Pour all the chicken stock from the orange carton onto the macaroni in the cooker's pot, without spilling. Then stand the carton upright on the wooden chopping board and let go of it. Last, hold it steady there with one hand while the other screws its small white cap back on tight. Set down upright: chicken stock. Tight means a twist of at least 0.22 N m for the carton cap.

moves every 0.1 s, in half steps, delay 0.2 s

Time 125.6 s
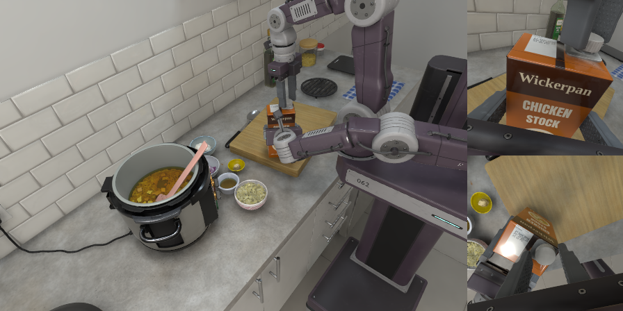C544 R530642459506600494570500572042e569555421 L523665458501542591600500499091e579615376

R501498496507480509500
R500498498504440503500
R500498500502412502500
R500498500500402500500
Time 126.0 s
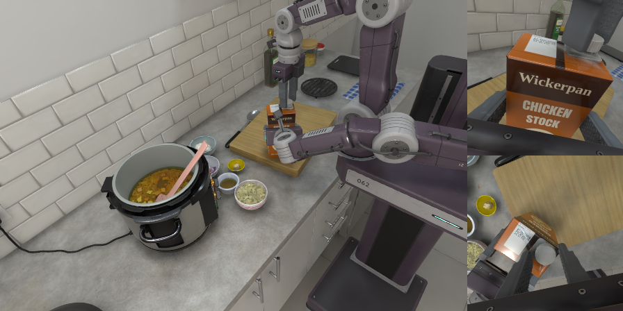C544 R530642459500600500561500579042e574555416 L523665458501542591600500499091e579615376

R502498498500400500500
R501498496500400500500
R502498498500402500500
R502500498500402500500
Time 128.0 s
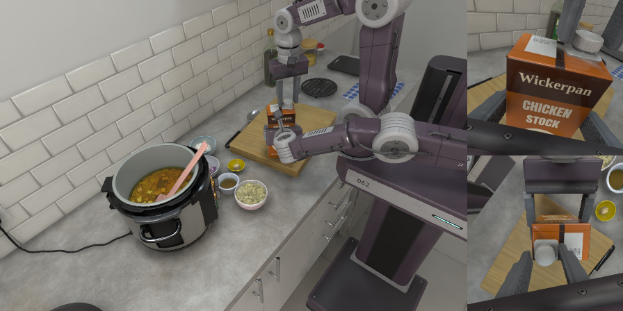C544 R530642459501600500402500480040e573555417 L523665458501542591600500499091e579615376

hold
hold
hold
hold
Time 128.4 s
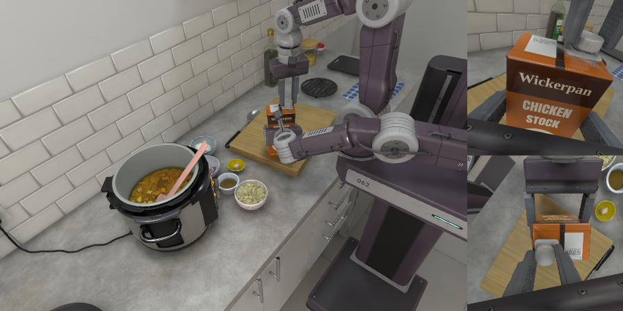C544 R530642459500600500402500480030e574555416 L523665458501542591600500499091e579615376

hold
hold
hold
hold
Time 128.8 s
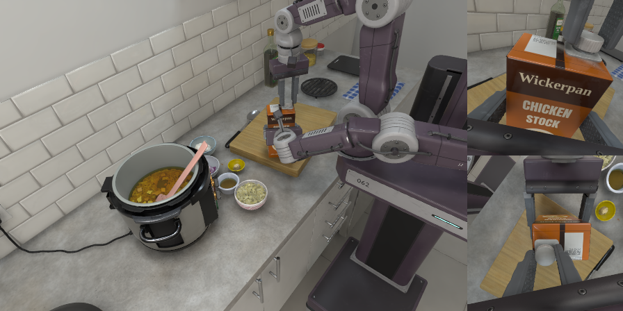C544 R530642459500600500402500480030e574555416 L523665458501542591600500499091e579615376

R500498498500544500500
R500498498500586500500
R500498498500604500500
R502498498500604500500
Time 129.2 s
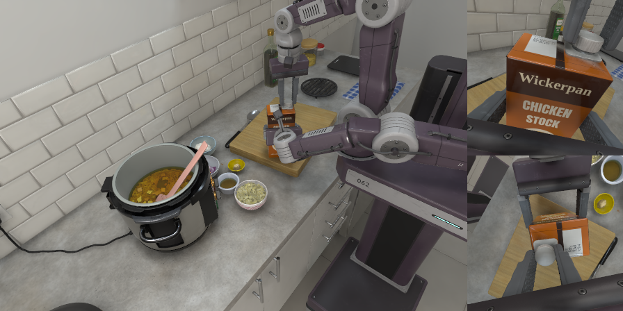C544 R530642459500600500400500501030e573555417 L523665458501542591600500499091e579615376

R502498498500604500500
R502498498502606500500
R502498498502606500500
R502500498500604500500
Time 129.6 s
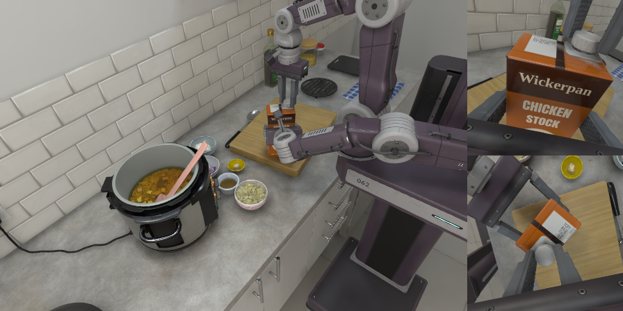C544 R530642459500600499428500570030e573555417 L523665458502542591600500498091e579615376

R502500498500604500500
R502498498500606500500
R502498498500606500500
R501498496500606500500
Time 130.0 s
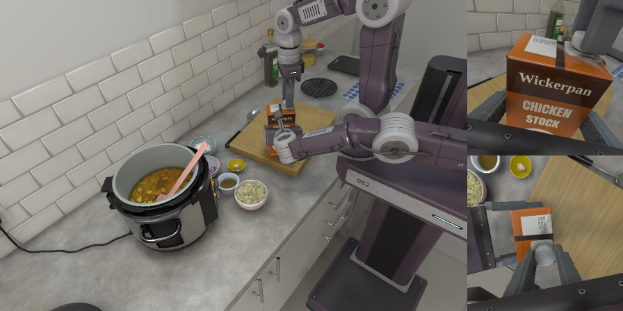C544 R530642459500600500497500600030e574555416 L523665458502542591600500498091e579615376

R501498496500604500500
R502498498500604500500
R502498498500606500500
R502498498500606500500
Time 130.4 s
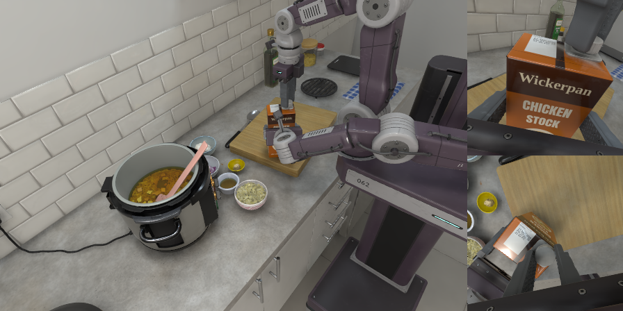C544 R530642459500600500568500574030e574555416 L523665458502542591600500498091e579616375

R501498496500606500500
R501498496500604500500
R501498496500604500500
R502500498500606500500
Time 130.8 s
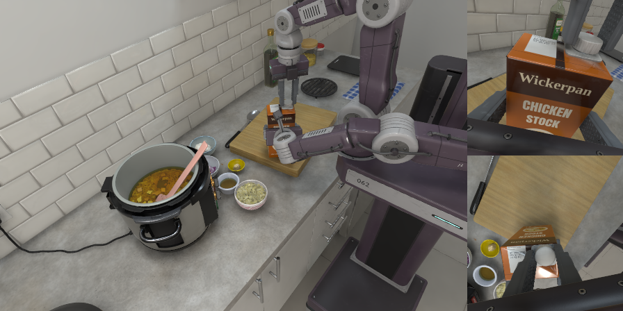C544 R530642459500600501600500505030e574555416 L523665458502542591600499498091e579616375

R502500498500606500500
R500498498500600502500
R500498498500574502500
R500498496500546500500
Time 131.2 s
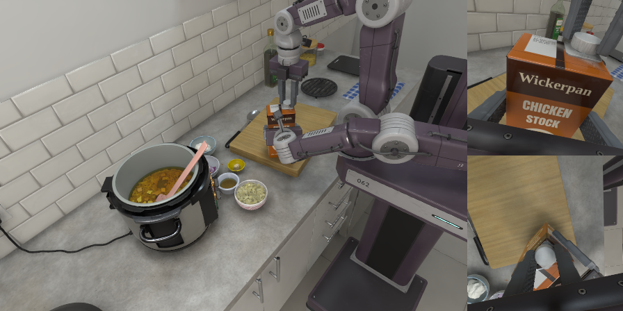C544 R530642459501600501575500434030e574555416 L523665458502542591600499499091e579616376

R501498496500532500500
R500498496500530502500
R500498498498530502500
R500498498498530502500
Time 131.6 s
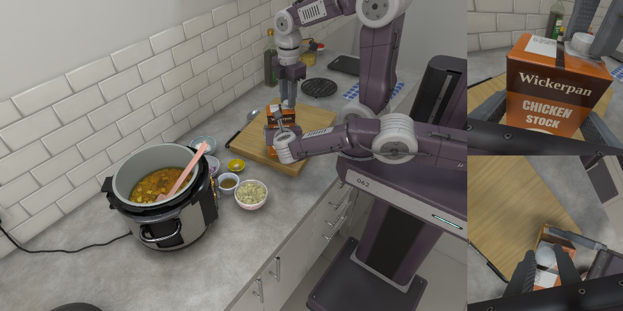C544 R530642459501600501548500412030e574555416 L523665458502542591600499498091e579616375

R500498498500524502500
R500498498500516500500
R502498498500492500500 L502498498500500500500
hold
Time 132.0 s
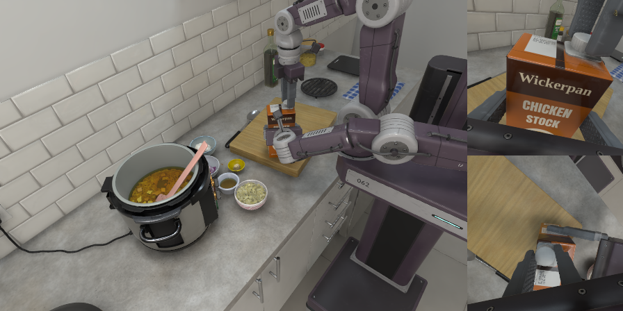C544 R530642459500600500532500405030e574555416 L523665458502542591600499498091e579616376

hold
hold
hold
R502498498500508500500
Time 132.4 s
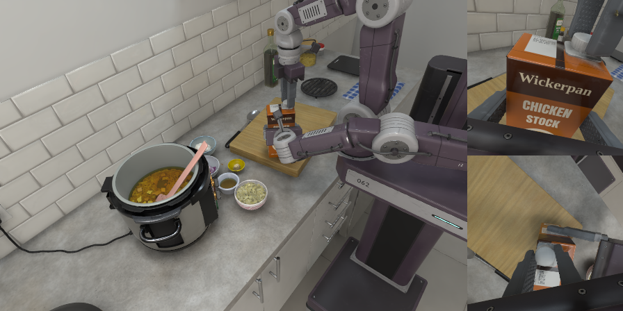C544 R530642459500600500535500406030e574555416 L523665458502542591600499499091e579616376

R502498498500518500500
R502498498500516500500
hold
hold
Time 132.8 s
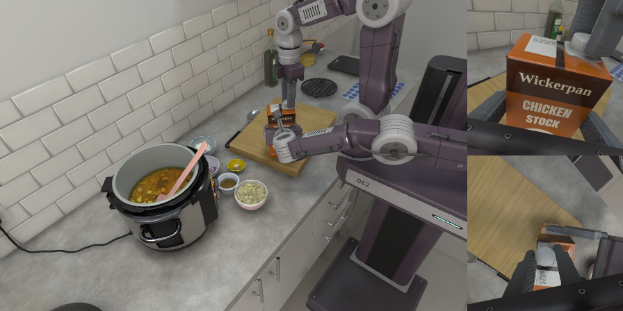C544 R530642459500600500529500404030e574555416 L523665458503543590600499497091e579616376

R500498498500514500500
R500498498500524500500
hold
R500500498500508502500
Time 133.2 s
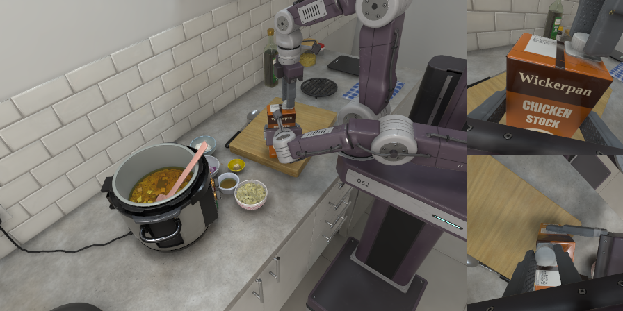C544 R530642459501600500522500403030e573555417 L523665458503543590600499497091e579617376

hold
hold
hold
R500498498500514500500
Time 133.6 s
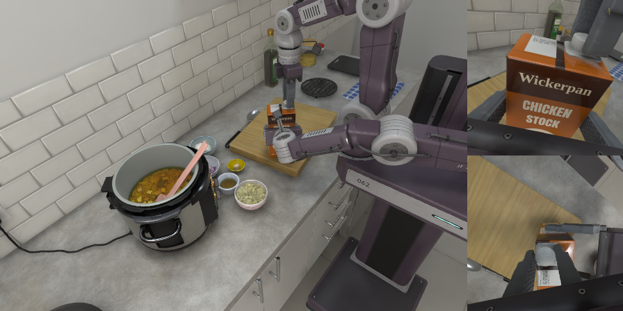C544 R530642459500600500518500402030e574555416 L523665458503543590600499497091e578617376

R500498498500524500500
R500498498500520500500
hold
hold
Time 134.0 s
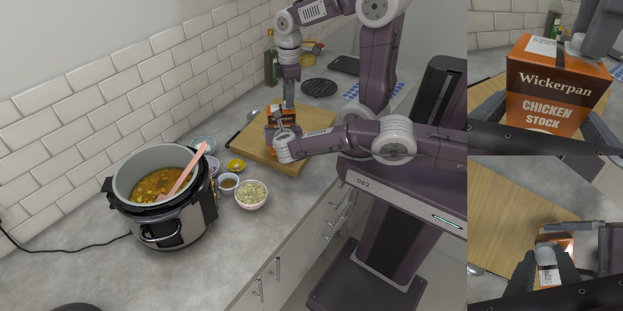C544 R530642459501600500509500400031e573555417 L523665458503543590600499497091e578617376

R502498500500514500500
R502498500500522500500
R500498498502518502500
hold
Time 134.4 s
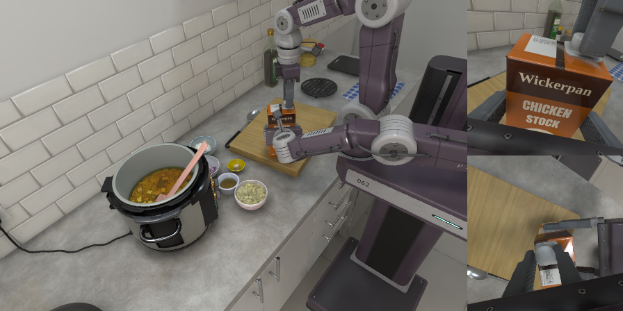C544 R530642459501600499503499400030e573555417 L524665458503543590600499497091e578617376

R500500498500504500500
hold
hold
R502498498500514500500
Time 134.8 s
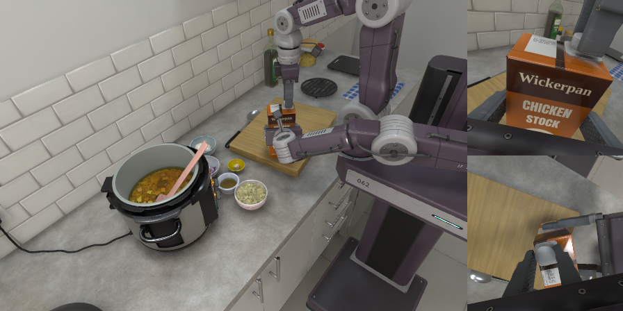C544 R530642459501600500498500400030e573555417 L523665458503542590600499497091e578617376

R502498498500522500500
R502498498500518500500
hold
hold
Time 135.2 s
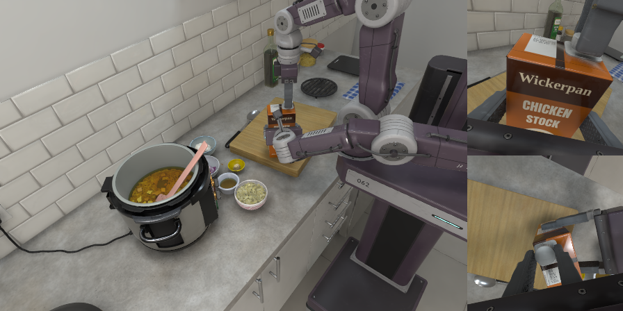C544 R530642459501600499489499401030e573555417 L523665458503543590600499497091e579617376

R500498498502502500520
hold
hold
hold
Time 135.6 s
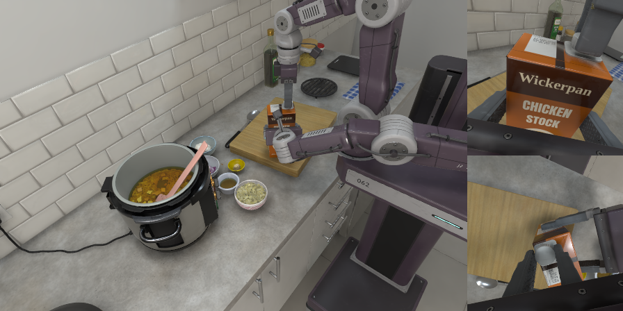C544 R530642459501600500488500401037e573555417 L523665458503542591600499497091e579617375

hold
hold
hold
R502492498
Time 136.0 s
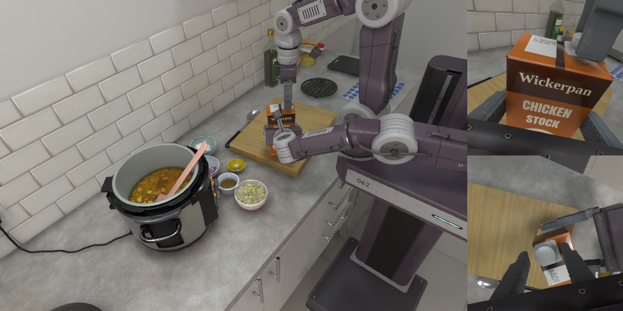C544 R530642459501600500487500401050e573555417 L523665458502542591600499498091e579616376

R502484500 L502498498500500500519
R498472502
R491460507
R478450517
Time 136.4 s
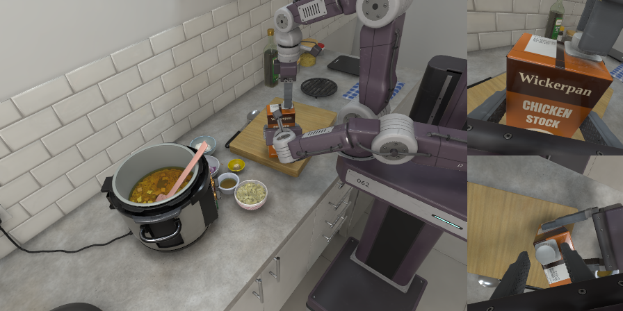C544 R530640459501600500487500401050e574555416 L523665458502543590600499498091e579616376

R469446526 L501500496
R464450533 L501498490
R462456533 L502494482
R471468526 L502490469
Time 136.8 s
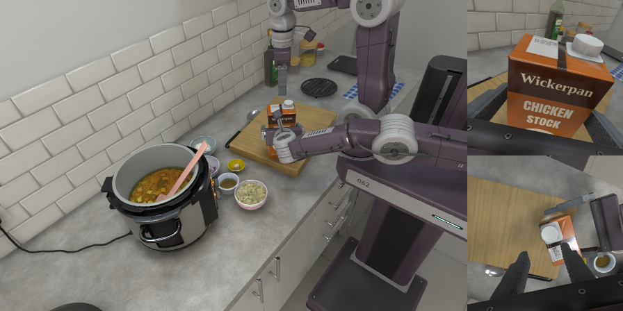C544 R525629464501600500487500401050e571555419 L523665458502543590600499498110e579616376

R482480516 L503488455
R493490505 L503486441
R498496500500500502500 L504486431
L502488433
